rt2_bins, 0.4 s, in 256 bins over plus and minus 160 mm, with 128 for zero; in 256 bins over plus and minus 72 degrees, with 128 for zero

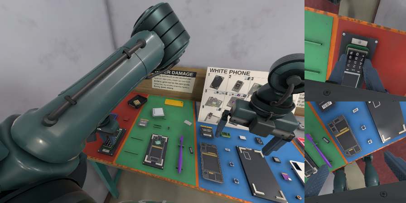R 408 -85 192, 0 0 -100, 0 -100 0, 110. L 283 362 37, 0 0 -100, -25 97 0, 33. Base. Head 29 37. Camera 105 42 488, 70 39 -60, 49 -87 0

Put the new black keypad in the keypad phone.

0 128 128 128 128 128 128 0 128 129 125 128 128 128 189 128 128 128 128 128
